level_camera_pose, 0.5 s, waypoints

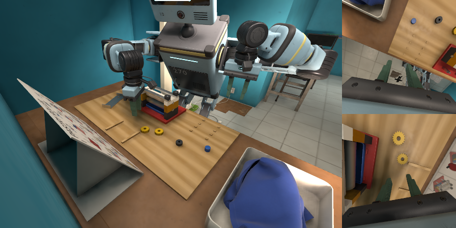R -139 371 583, 0 100 1, -19 0 -98, 39. L 250 274 552, 0 100 0, -87 0 50, 39. Base. Camera 470, 1 55 83, 100 -2 0
R465593396500600501481500402039 L562568388500600500413500550039 B500500500

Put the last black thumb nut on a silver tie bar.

R465594395500600500482500402039 L562569388500600500413500550039 B500502500
